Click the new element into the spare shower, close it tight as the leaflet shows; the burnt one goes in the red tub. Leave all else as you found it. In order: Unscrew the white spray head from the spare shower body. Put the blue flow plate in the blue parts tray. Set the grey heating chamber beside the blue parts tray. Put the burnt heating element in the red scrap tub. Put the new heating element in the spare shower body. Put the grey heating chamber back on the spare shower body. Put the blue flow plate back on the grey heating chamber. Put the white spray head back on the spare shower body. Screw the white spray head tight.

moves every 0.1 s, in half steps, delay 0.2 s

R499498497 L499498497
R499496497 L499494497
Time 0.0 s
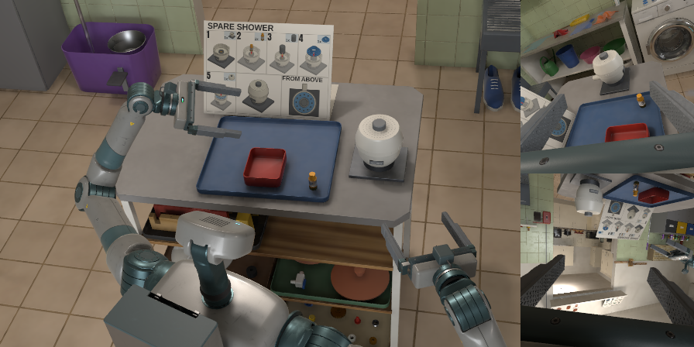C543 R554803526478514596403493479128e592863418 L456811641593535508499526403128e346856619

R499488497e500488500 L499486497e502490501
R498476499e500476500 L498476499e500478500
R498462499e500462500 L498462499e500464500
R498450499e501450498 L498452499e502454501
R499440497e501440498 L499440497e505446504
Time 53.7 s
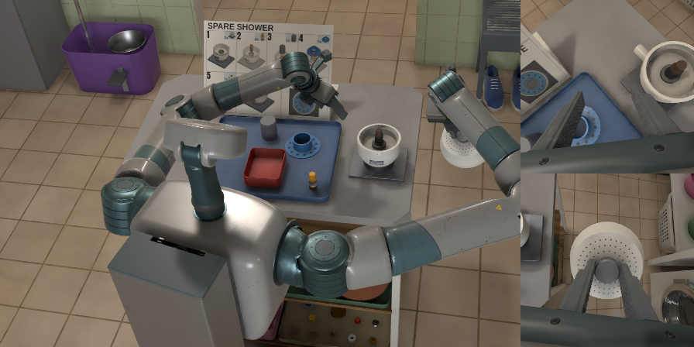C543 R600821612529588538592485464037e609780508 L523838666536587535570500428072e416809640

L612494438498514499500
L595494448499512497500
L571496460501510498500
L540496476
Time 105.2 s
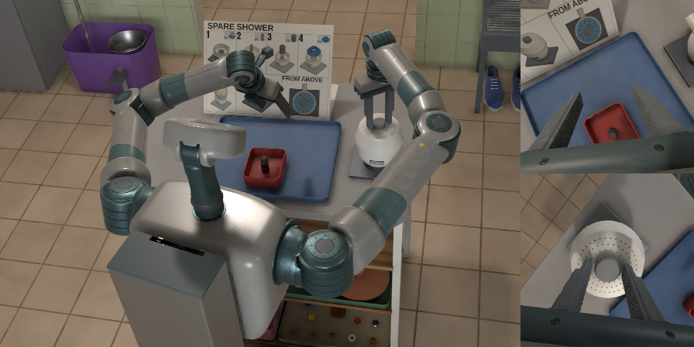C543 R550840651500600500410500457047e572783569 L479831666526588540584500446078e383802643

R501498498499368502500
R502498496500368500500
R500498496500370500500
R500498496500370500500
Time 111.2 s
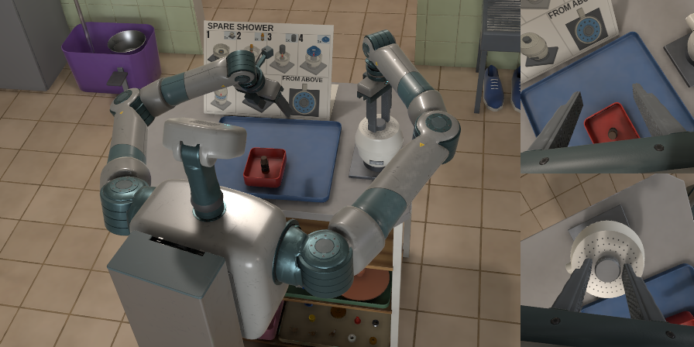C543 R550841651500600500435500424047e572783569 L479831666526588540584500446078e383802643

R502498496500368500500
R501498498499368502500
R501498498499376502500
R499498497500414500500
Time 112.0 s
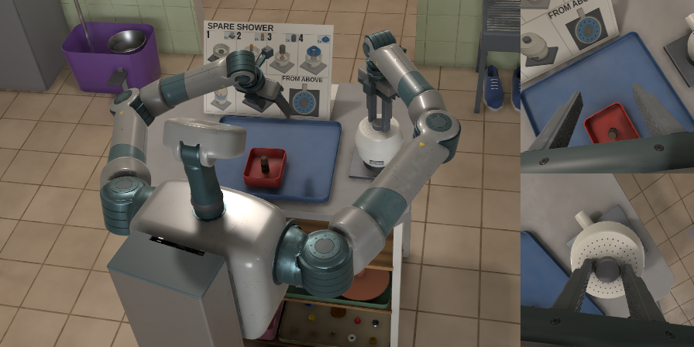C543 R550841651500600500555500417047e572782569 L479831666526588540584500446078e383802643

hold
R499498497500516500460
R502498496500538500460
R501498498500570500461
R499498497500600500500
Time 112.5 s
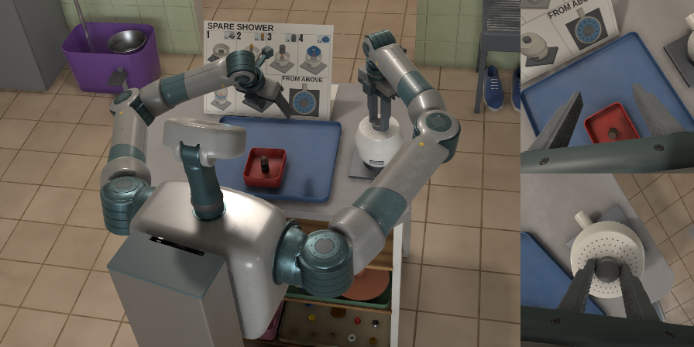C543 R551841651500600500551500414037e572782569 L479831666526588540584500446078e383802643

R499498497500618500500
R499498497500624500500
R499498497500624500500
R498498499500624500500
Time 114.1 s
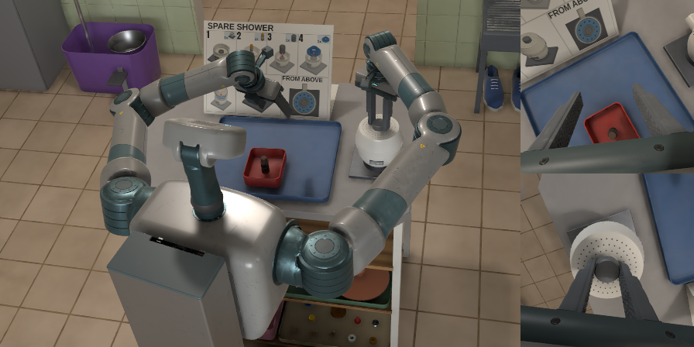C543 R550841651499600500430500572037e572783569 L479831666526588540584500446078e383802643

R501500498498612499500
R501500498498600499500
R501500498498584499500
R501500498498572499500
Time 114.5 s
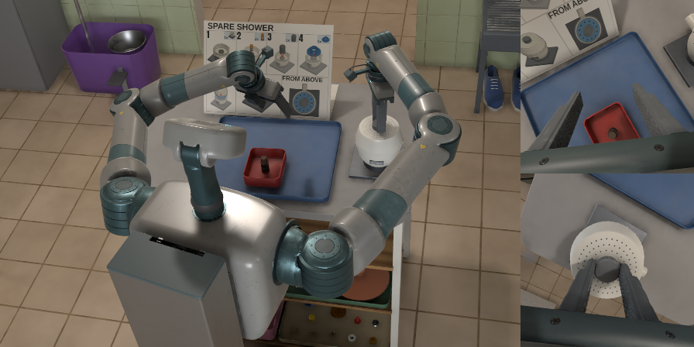C543 R550841651499600500495500600037e572784569 L479831666526588540584500446078e383802643

R501500498498562499500
R501500498498554499500
R501500498498544499500
R501500498498536499500
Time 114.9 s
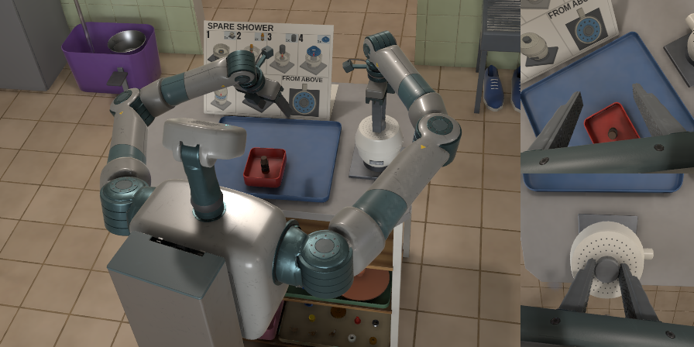C543 R550841651500600500537500593037e572784568 L479831666526588540584500446078e383802643

R501500498500524500500
R498500499500516500500
hold
hold
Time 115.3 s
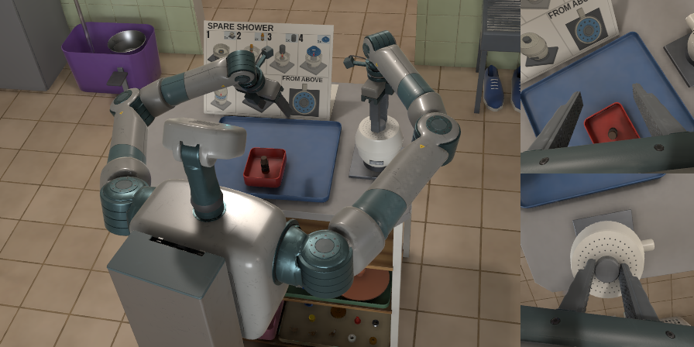C543 R550842651500600500553500585037e572784569 L479831666526588540584500446078e383802643

R501500498
R501500498500504500538
hold
hold
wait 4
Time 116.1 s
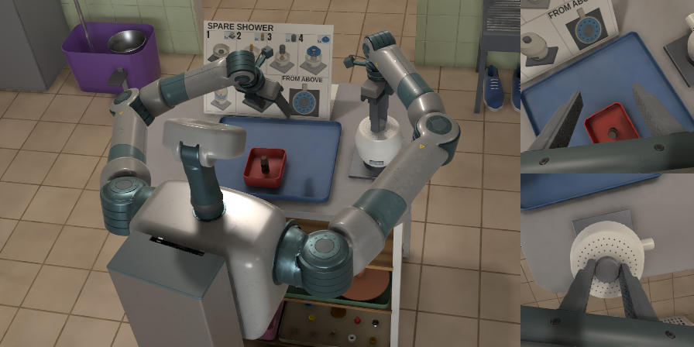C543 R550842651500600500555500584037e572784569 L479831666526588540584500446078e383802643

hold
R499494497502500501500
R501476498506496496500
R503454499512492492500
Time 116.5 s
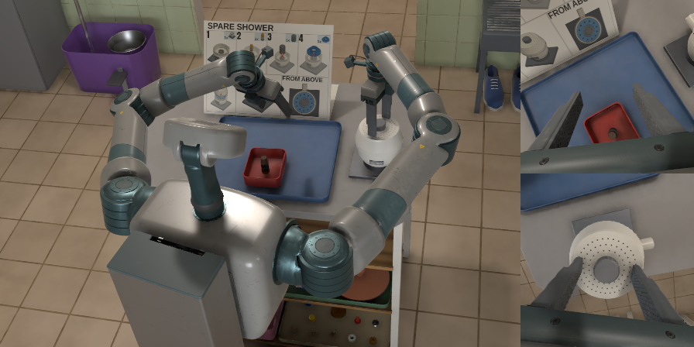C543 R551842651500600499556500583075e572784569 L479831666526588540584500446078e383802643

R514432493519488486500
R529424482522484483500e539472462
R553432461525482480500
R572446445525480480500
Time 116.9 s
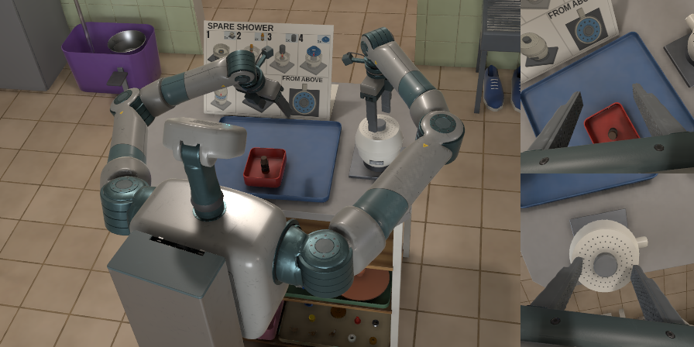C543 R551836651504600506552493585075e575781566 L479831666526588540584500446078e383802643

R584458433525480480500
R587464430525480480500
R585468429525482480500
R579470433525482482500
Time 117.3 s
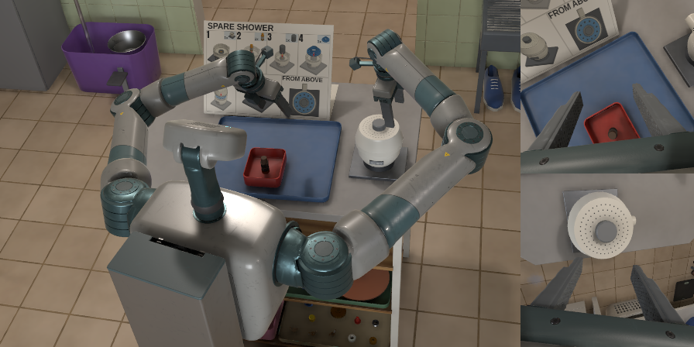C543 R562825643515596523540473588075e588778552 L479831666526588540584500446078e383803643

R566474445519486484500
R549480460513490488500
R526488478508494492500
hold
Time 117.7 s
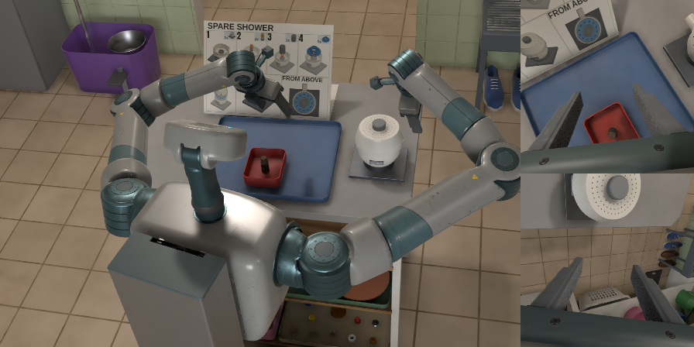C543 R577820632522589539526456586075e600779532 L479831666526588540584500446078e383803643

hold
hold
hold
hold
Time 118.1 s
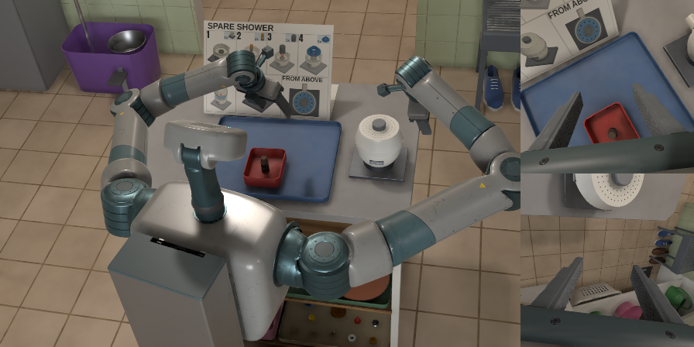C543 R581819629524587543522452585075e603779527 L479831666526588540584500446078e383803643

R499498497
hold
hold
hold
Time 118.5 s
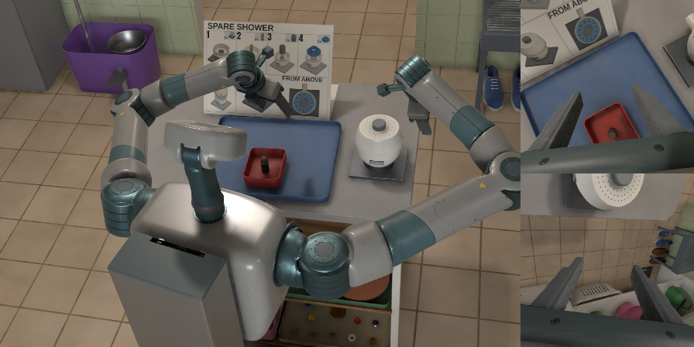C543 R581819629524587543523452585075e603779527 L479831666526588540584500446078e383803643

hold
hold
hold
hold
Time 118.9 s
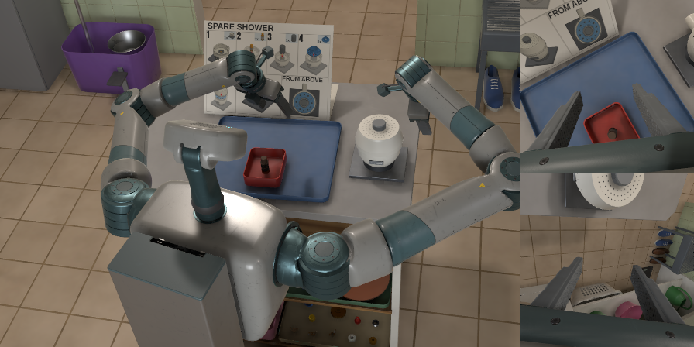C543 R581819629524587543523452585075e603779527 L479831666526588540584500446078e383803643

done
